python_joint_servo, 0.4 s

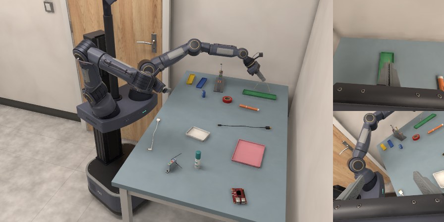R joints -2 22 7 87 39 88 103, 410 -37 311, -31 83 -47, 91 11 -41, 110. L joints 55 54 35 33 -27 42 156, 619 723 125, 67 26 -70, 35 -94 0, 1. Torso joints 443. Base. Camera 1367 -1034 1032, -57 62 -54, 73 68 1
right.servo_j([-0.043, 0.379, 0.121, 1.517, 0.679, 1.531, 1.793])
right.gripper.move(0.110)
left.servo_j([0.955, 0.938, 0.614, 0.581, -0.473, 0.732, 2.723])
left.gripper.move(0.001)
torso.move(0.443)
base.move(0.000, 0.000, 0.000)

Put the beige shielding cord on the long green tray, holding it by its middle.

left.servo_j([0.971, 0.939, 0.612, 0.613, -0.468, 0.702, 2.720])
left.gripper.move(0.004)
